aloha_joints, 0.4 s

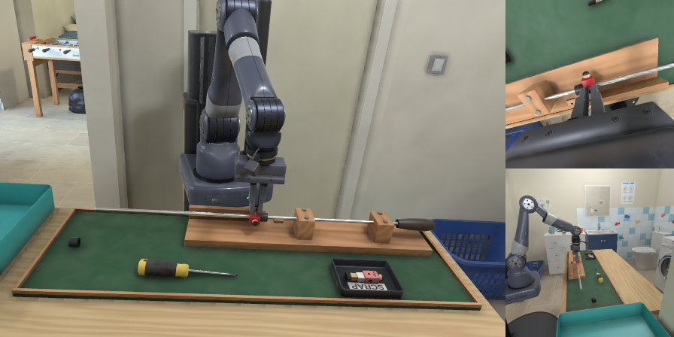R joints 0 25 92 0 63 14, 473 -1 879, -1 0 -100, -25 -97 0, 8. Torso joints 386. Base. Camera 1200 -271 1332, -86 30 -42, 29 95 8
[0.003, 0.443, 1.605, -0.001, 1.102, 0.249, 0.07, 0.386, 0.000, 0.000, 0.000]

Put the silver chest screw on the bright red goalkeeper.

[0.003, 0.450, 1.612, -0.001, 1.087, 0.249, 0.00, 0.386, 0.000, 0.000, 0.000]
